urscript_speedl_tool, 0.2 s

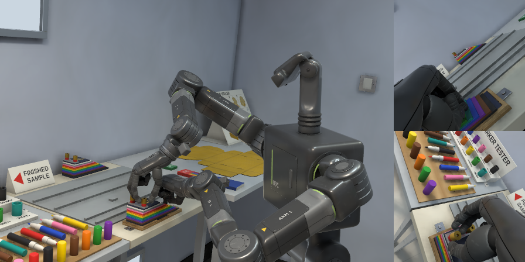R -103 465 1330, 0 100 0, -98 0 -18, 20, tips 15 30 125, 24 64 126, 6 64 125, -10 40 66, -21 39 60. L -52 513 1456, -38 84 39, 59 54 -59, 0, tips 21 -44 80, 18 -42 122, 6 -44 75, -10 -40 66, -22 -39 60. Base. Camera 556, 2 19 98, 100 -10 0

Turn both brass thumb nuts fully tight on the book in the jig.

speedl(in_tool([0.002, -0.002, -0.001, 0.00, 0.00, -1.20]), a=5) # right
rq_move(205) # right
set_thumb([0.000, 0.000, 0.000]) # right
set_index([0.000, 0.000, 0.000]) # right
set_middle([0.000, 0.000, 0.000]) # right
set_ring([0.000, 0.000, 0.000]) # right
set_little([0.000, 0.000, 0.000]) # right
speedl(in_tool([0.000, 0.000, 0.000, 0.00, 0.00, 0.00]), a=5) # left
rq_move(255) # left
set_thumb([0.000, 0.000, 0.000]) # left
set_index([0.000, 0.000, 0.000]) # left
set_middle([0.000, 0.000, 0.000]) # left
set_ring([0.000, 0.000, 0.000]) # left
set_little([0.000, 0.000, 0.000]) # left
set_base([0.000, 0.000, 0.00])
